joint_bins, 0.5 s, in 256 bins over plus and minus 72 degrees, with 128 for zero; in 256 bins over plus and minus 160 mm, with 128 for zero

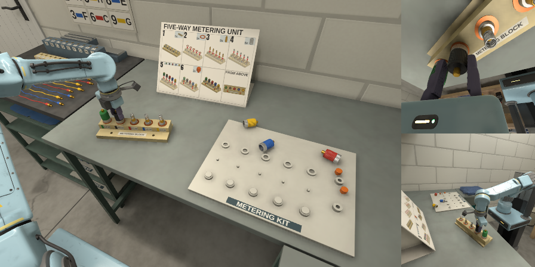R joints -62 53 -62 90 27 80 159, 561 248 78, 1 0 -100, -22 -97 0, 36. Torso joints 446. Base. Camera 118 -313 599, 63 33 -70, 42 -91 -5

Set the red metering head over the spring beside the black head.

135 118 133 124 108 132 102 126 128 128 128 128
